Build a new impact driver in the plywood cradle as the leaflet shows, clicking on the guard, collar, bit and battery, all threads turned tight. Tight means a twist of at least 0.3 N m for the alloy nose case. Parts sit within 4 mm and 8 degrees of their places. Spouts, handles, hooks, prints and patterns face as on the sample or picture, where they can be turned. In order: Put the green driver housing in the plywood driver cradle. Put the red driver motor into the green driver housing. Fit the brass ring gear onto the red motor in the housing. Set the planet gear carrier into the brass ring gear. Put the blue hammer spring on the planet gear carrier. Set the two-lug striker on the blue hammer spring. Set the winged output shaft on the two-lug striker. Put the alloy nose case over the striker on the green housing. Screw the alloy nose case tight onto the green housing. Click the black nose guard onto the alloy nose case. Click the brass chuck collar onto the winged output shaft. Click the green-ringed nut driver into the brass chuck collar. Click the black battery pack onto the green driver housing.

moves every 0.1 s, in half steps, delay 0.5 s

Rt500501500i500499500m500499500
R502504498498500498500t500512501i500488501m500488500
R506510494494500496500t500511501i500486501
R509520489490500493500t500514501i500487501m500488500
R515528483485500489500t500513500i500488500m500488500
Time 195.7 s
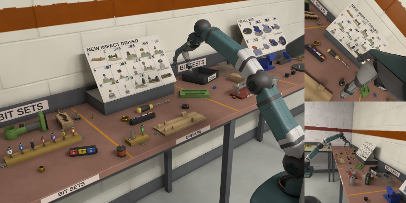C523 R533603604500600500438500579096t515488623i521606624m504606625e601597524

R519538477481500485500t500512500i500490500m500488500
R525548473477500481500t500505500i500498500m500498500
R526554471473500479500t501519498i500488499m500494499
R526556469471500478500t500506500i500496500m500497500
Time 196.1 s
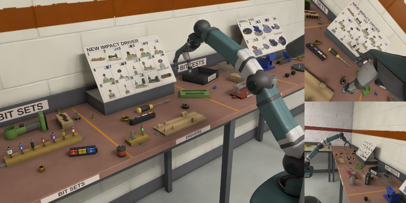C523 R534605602502600497438504579081t515498624i521593625m504596625e601597524

R526556467471498478500t501517498i500487498m500491499
R526556469473498477500t500492500i500505500m500499500
R525550473475500481500
R521542477479500483500t499489501
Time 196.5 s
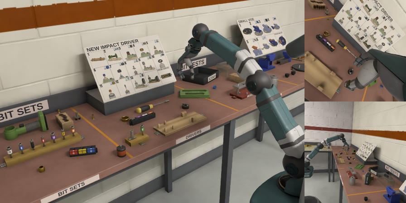C523 R539614597514597482440523577060t515510624i521584626m504586625e601598524

R515530481483500487500
R511522487489500491500
R506514494494500496500
R502504496498500498500
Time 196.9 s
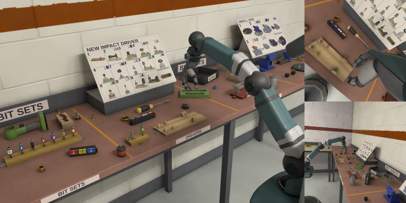C523 R545626589530588462445548569044t516520624i521577625m504580625e600599526

R500500498
hold
hold
hold
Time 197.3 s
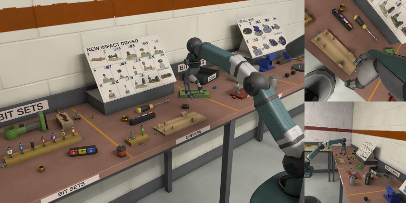C523 R549632585537580453450560563055t515512625i521582625m504581625e599600527

R500502500
Re502490498
hold
Re504480496
Re504476496
Re504472496
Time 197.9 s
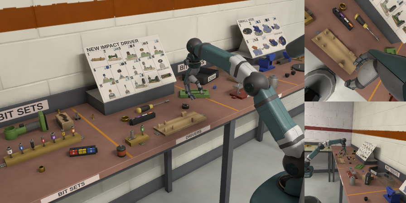C523 R549632585537580453450560563055t515512625i521582625m504582625e599600527

Re504472496
Re504468494
Re504466496
Re504464496
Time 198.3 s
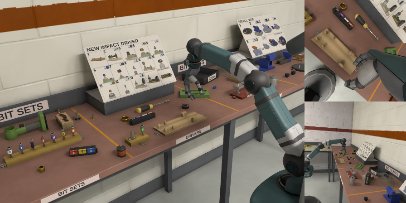C523 R549632585537580453450560563055t515512625i521582625m504582625e600597526

Re504462496
Re504460496
Re504460496
Re502460498
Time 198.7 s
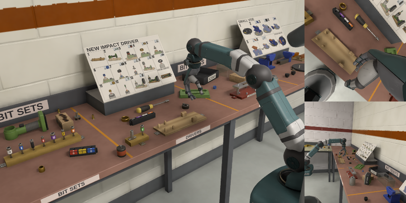C523 R549632585537580453450560563055t515512625i521582625m504582625e601591525

Re502460498
Re500460500
Re500460500
Re500460500
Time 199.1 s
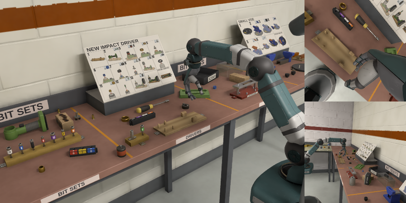C523 R549632585537580453450560563055t515512625i521582625m504582625e601583524

Re500460502
Re498462502
Re498464502
Re498464504
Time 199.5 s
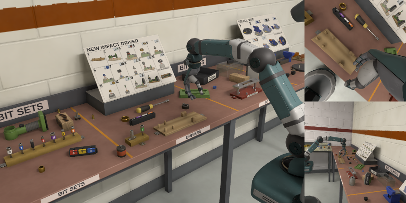C523 R549632585537580453450560563055t515512625i521582625m504582625e602574524

Re496464504
Re496464504
Re496464506
Re496464506
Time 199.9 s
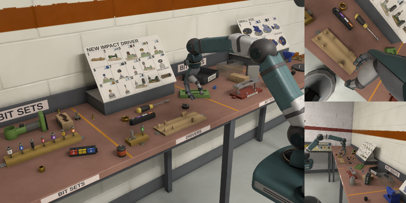C523 R549632585537580453450560562055t515512625i521582625m504582625e601566524

Re494466506
Re494466506
Re494466506
Re494468508
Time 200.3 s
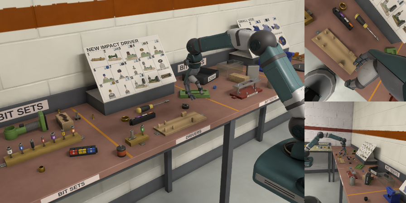C523 R549632585537580453450560563055t515512625i521582625m504582625e601558525

Re494468508
Re494468508
Re494468508
Re492470508
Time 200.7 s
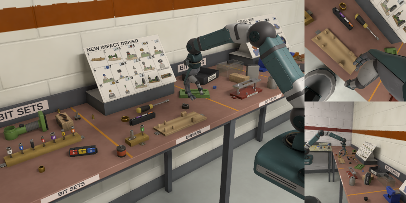C523 R549632585537580453450560563055t515512625i521582625m504582625e600550526

Re494474508
Re496480506
Re496484504
R500498500e496486504
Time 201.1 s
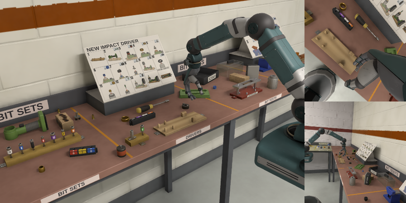C523 R549632585537580453450560563055t515512625i521582625m504582625e598543528

Re498488504
Re498490504
hold
Re500494502
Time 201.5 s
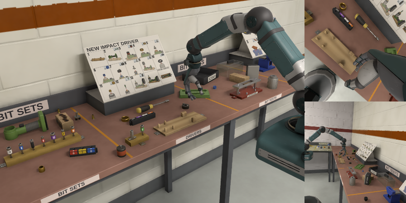C523 R549632585537580453450560563055t515512625i521582625m504582625e597538530

hold
hold
hold
hold
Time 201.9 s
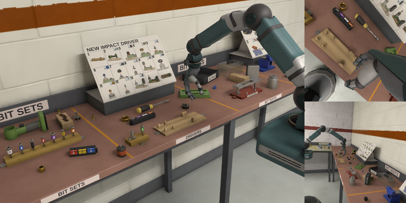C523 R549632585537580453450560563055t515512625i521582625m504582625e596535531

B500500502
B500500508
B500500517
R500498500 B500500526
B500500535
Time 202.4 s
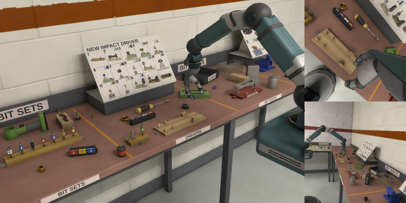C523 R549632585537580453450560563055t515512625i521582625m504582625e596534531

R498500498 B500500544
B500500552
B500500558
B500500564
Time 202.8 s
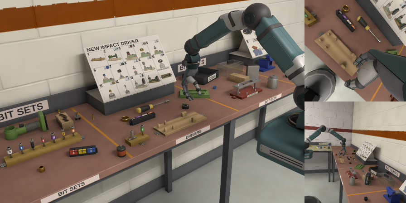C523 R545632581539580454448560561055t515512625i521582625m504582625e595534530

B500500569
R500498498 B500500574
B500500576
B500500579
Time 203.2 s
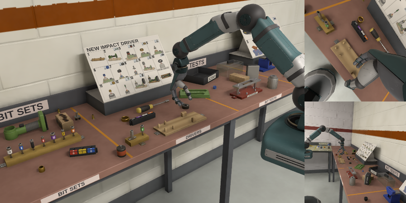C523 R530632566545580460440560553055t515512625i521582625m504582625e587534523

B500500580
B500500580
B500500579
B500500577
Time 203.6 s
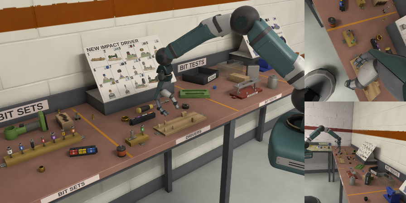C523 R512632540553580471430560539055t515512625i521582625m504582625e578534511

B500500574
B500500569
B500500564
R500500502 B500500558
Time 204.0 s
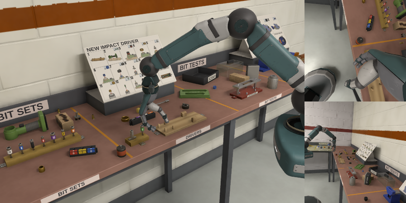C523 R500632506558580484423560521055t515512625i521582625m504582625e571534494

B500500551
B500500543
B500500534
R500500502 B500500525
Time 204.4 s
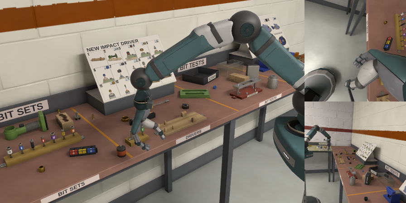C523 R496632474560580498420560503055t515512625i521582625m504582625e568534477

B500500516
R500500504 B500500508
hold
hold
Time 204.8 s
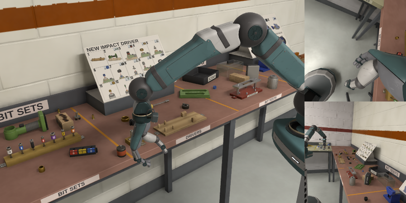C523 R497632453560580507421560491055t515512625i521582625m504582625e568534465

hold
B503500499
B509500496
B516500492
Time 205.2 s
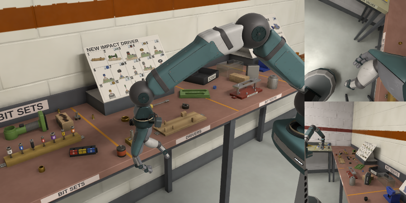C523 R498632447559580509421560488055t515512625i521582625m504582625e568534461

B523500488
B530500484
B537499481
B543499478
R496502502 B548499476
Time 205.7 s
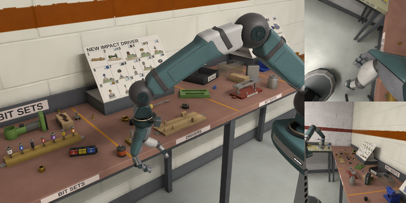C523 R497632447559580509421560488055t515512625i521582625m504582625e567534461

B553499474
B558498471
B562498469
B565498469
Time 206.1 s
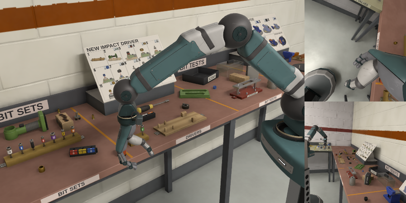C523 R486632451560580507420560491055t515512625i521582625m504582625e554534463

B568498468
B570498465
R500500502 B571498465
B571498465
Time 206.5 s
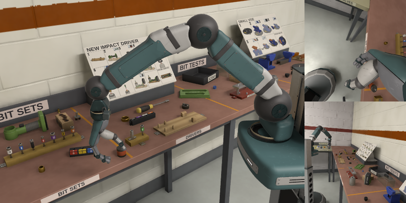C523 R459632463560580501420560498055t515512625i521582625m504582625e530534468

B571497464
B570497464
B568498468
B566498470
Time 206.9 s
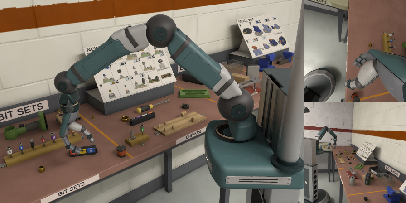C523 R429632479560580495420560507055t515512625i521582625m504582625e501534477

B563498469
B558498471
B553498474
B548499477
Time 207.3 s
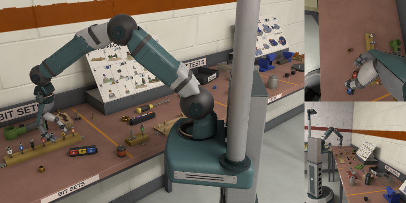C523 R404632497559580489421560515055t515512625i521582625m504582625e471534489

B543499480
B537499482
R500500498 B530499485
B523499489
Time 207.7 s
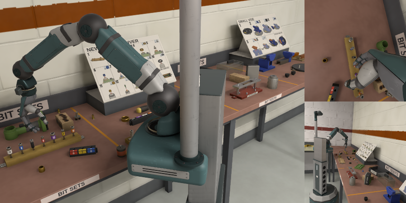C523 R379632518558580483423560522055t515512625i521582625m504582625e446534503

B517499493
B510499496
hold
hold
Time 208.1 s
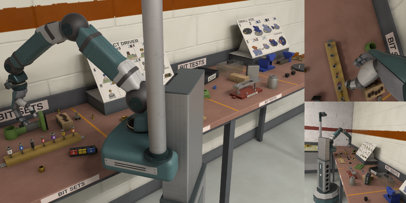C523 R361632536556580479425560528055t515512625i521582625m504582625e429534514

hold
hold
hold
hold
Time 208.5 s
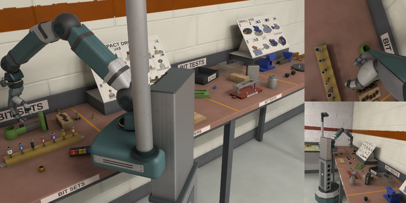C523 R354632542556580478426560530055t515512625i521582625m504582625e422534518

hold
hold
R497500510500506500500 B500500500
R491500521500514500500
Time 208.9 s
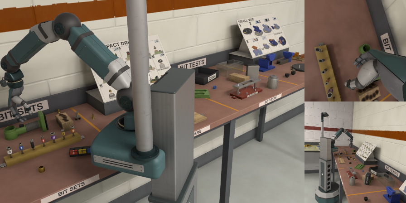C523 R354632542556580478426560530055t515512625i521582625m504582625e422534518

R486500533500522500500
R484500539500528500500
R486500539500528500500
R486500535500524500500
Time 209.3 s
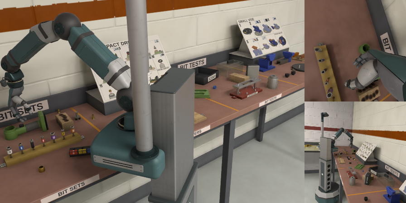C523 R355632542556580478426560530055t515512625i521582625m504582625e422534519

R486500533500522500500
R488500533500522500500
R488500533500522500500
R488500533500522500500
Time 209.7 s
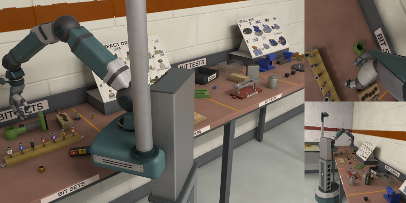C523 R352632548552580469432560541055t515512625i521582625m504582625e421537522

R486500533500522502500
R486502533500524500500
R482510541500528500500
R480520547500530500500
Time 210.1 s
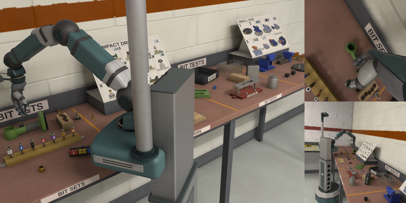C523 R348632555545580460440560553055t515512625i521582625m504582625e418541526

R486532537500524500500
R493540520500514500500
R496534508500506502500
R498522502
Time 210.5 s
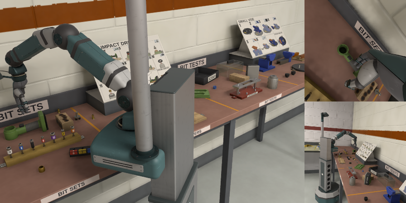C523 R345632562538580453450560562055t515512625i521582625m504582625e417546530

R500510500
R500504500500500500500
hold
hold
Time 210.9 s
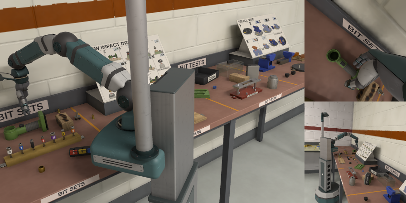C523 R342639570529579447462561570055t515512625i521582625m504582625e413554535

R504508498
R506516498
R506524498
R506532498
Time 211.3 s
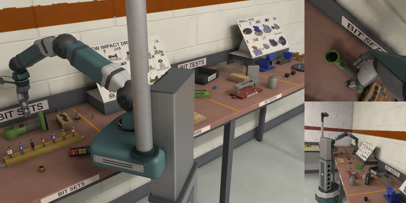C523 R341642570528580447462560570055t515512625i521582625m504582625e413556535

R504540498
R502546500
R500544500
R500536500
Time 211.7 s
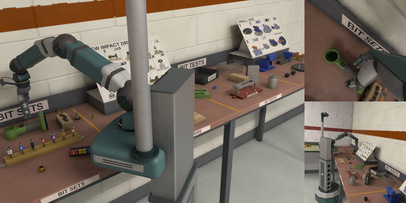C523 R342644570528580447463560570055t515512625i521582625m504582625e413556535

R500530500
R500522500
R500514500
R500508500
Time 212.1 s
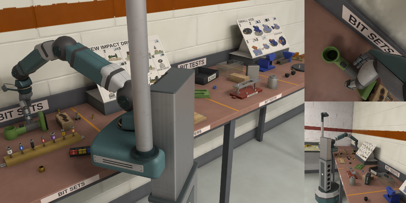C523 R343652569529580447463560570055t515512625i521582625m504582625e412558536

hold
hold
R502500498t500506500i500496501m500496501
R502494498
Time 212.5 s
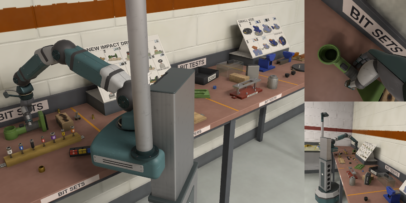C523 R343659569529580447463560570055t515512625i521582625m504582625e410562537

R500494498i500495500m500495500
Rt500505500i500493500m500495500
R500500500t500504500i500493500m500495500
Rt500504500i500494500m500495500
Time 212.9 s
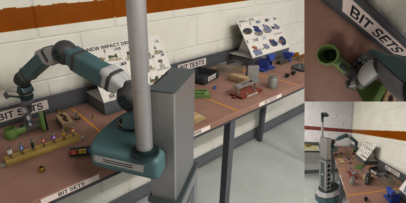C523 R342659570528580447462560571053t515512625i521580625m504581625e410562537

R500502500t500504500i500493500m500495500
Rt500499500i500498500m500495500
Rt500499500m500495500
Ri500499499m500495500
